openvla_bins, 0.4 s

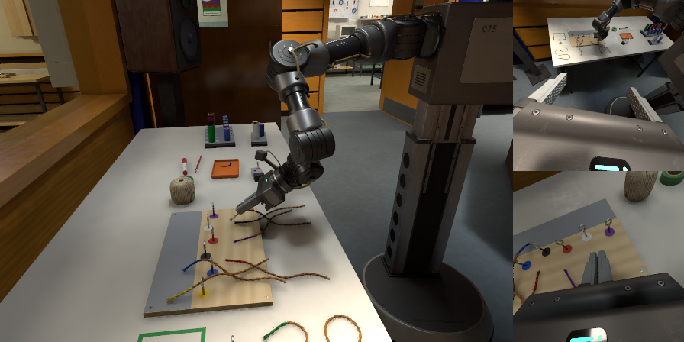R -40 100 853, -77 55 32, 8 -42 90, 3. L 712 -195 469, -79 40 46, 35 -34 88, 110. Camera 492, -2 -91 -42

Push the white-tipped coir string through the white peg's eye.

125 129 128 128 128 128 0 128 128 128 128 128 128 255
